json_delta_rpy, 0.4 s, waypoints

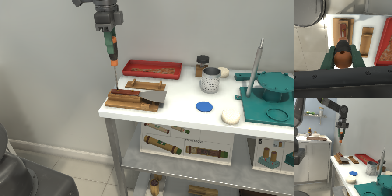R 521 -61 216, 0 0 -100, 96 27 0, 31. Base. Camera -61 -446 492, 74 34 -58, 39 -92 -5

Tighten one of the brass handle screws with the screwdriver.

{"arm": {"position": {"x": -2.0, "y": 1.6, "z": -2.4}, "rotation": {"roll": -0.2, "pitch": 0.0, "yaw": -49.0}, "grip": 0.19}, "base": {"forward": -0.2, "left": 0.0, "turn_left": 0.0}}
